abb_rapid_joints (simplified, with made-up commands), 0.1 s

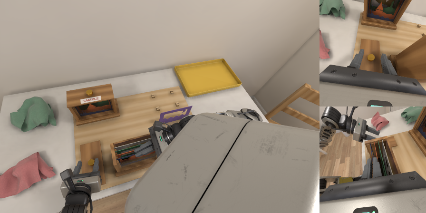R joints 55 42 -62 132 -110 53 3, 348 27 153, 17 81 -56, 98 -21 0, 4. L joints -7 37 -6 138 -152 64 14, 423 203 75, 77 -28 -57, -35 -94 0, 50. Torso joints 358. Base. Camera 185 101 737, 43 -34 -84, -50 -86 10
T_ROB_R: MoveAbsJ [54.7,42.1,-61.6,131.5,-110.1,53.0,2.5], v10, fine, tool0;
T_ROB_R: g_MoveTo 4.4;
T_ROB_L: MoveAbsJ [-7.1,36.9,-5.7,138.2,-151.9,64.3,13.9], v10, fine, tool0;
T_ROB_L: g_MoveTo 50.0;
Set_torso [358.2];
Set_base [0.0,0.0,0.0];

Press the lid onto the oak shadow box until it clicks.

T_ROB_R: MoveAbsJ [56.6,41.9,-60.3,132.0,-108.1,54.6,3.6], v80, fine, tool0;
T_ROB_R: g_MoveTo 15.2;
T_ROB_L: MoveAbsJ [-7.9,35.9,-7.0,135.8,-153.5,61.5,12.8], v100, fine, tool0;
Set_base [-0.1,0.0,0.0];
